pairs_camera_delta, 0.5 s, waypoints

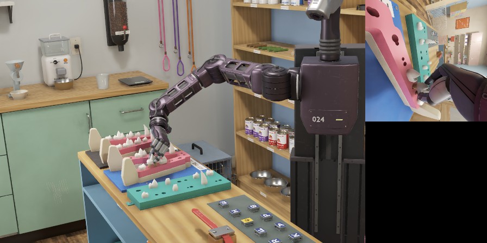R -101 131 1885, -47 87 -16, 60 18 -78, 6, tips 12 25 105, 13 51 106, 5 37 58, -8 34 52, -18 33 46. Base. Camera 712, -5 -96 -27

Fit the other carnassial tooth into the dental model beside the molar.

position x=+1 y=+12 z=+3 rotation rx=+0.2 ry=+0.5 rz=+0.2 grip=-6 thumb thumb_x=+1 thumb_y=+3 thumb_z=-1 index index_x=+1 index_y=-4 index_z=-1 middle middle_x=+0 middle_y=+0 middle_z=+0 ring ring_x=+0 ring_y=+0 ring_z=+0 little little_x=+0 little_y=+0 little_z=+0 | base forward=+0 left=+0 turn_left=+0.0
